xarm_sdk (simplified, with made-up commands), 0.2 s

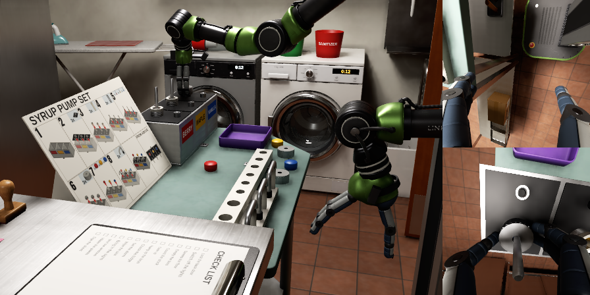R 698 -483 960, -1 1 -100, -19 98 1, 50, tips 0 -34 144, 12 33 146, -12 33 146. L 130 218 846, 25 0 -97, -97 3 -25, 126, tips 0 75 145, 12 -74 147, -12 -74 147. Base. Camera 181 1076 1340, 23 -91 -34, -97 -24 -1
right.set_servo_cartesian([698.3, -483.3, 960.2, 179.2, -0.2, -169.1])
right.set_gripper_position(340)
right.move_thumb(0.0, -34.2, 144.4)
right.move_index(11.5, 33.4, 146.0)
right.move_middle(-11.5, 33.1, 146.2)
left.set_servo_cartesian([130.1, 218.2, 846.1, -165.4, 0.4, -91.5])
left.set_gripper_position(850)
left.move_thumb(0.0, 75.2, 145.4)
left.move_index(11.5, -74.0, 146.6)
left.move_middle(-11.5, -74.0, 146.6)
base.move(0.0, 0.0, 0.0)

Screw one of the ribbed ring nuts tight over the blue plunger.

right.set_servo_cartesian([698.8, -484.3, 961.2, 179.9, 0.2, -132.5])
right.move_thumb(0.0, -34.5, 144.9)
right.move_index(11.5, 31.7, 146.0)
right.move_middle(-11.5, 31.5, 146.2)
left.set_servo_cartesian([130.3, 218.1, 846.1, -165.4, 0.4, -91.5])
left.move_index(11.5, -74.1, 146.5)
left.move_middle(-11.5, -74.1, 146.5)
base.move(0.0, 0.1, 0.0)
